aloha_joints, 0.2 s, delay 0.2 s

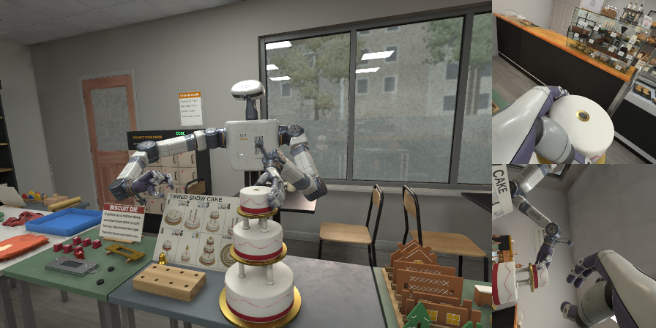R joints 71 66 -92 72 16 78 16, 579 -303 350, 63 75 -23, -49 60 63, 29, tips 15 25 124, 24 68 125, 7 69 125, -10 40 66, -22 39 60. L joints 43 13 -36 99 1 -69 97, 699 41 353, 56 -60 -57, -77 -63 -9, 96, tips 16 15 122, 21 -113 120, 4 -107 125, -13 -103 122, -28 -102 104. Torso joints 787. Base. Camera 1469 69 588, -98 -8 -16, -7 100 -4
[0.746, 0.223, -0.622, 1.736, 0.016, -1.211, 1.698, 1.00, 0.016, 0.015, 0.122, 0.021, -0.113, 0.120, 0.004, -0.107, 0.125, -0.013, -0.103, 0.122, -0.028, -0.102, 0.104, 1.242, 1.151, -1.613, 1.250, 0.283, 1.355, 0.280, 0.30, 0.015, 0.025, 0.124, 0.024, 0.068, 0.125, 0.007, 0.069, 0.125, -0.010, 0.040, 0.066, -0.022, 0.039, 0.060, 0.787, 0.000, 0.000, 0.000]

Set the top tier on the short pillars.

[0.745, 0.222, -0.621, 1.736, 0.015, -1.210, 1.700, 1.00, 0.014, 0.029, 0.113, 0.021, -0.125, 0.110, 0.004, -0.123, 0.115, -0.013, -0.122, 0.112, -0.028, -0.117, 0.093, 1.243, 1.151, -1.613, 1.251, 0.283, 1.354, 0.281, 0.31, 0.014, 0.024, 0.124, 0.024, 0.068, 0.125, 0.007, 0.069, 0.125, -0.010, 0.040, 0.066, -0.021, 0.039, 0.060, 0.786, 0.000, 0.000, 0.000]
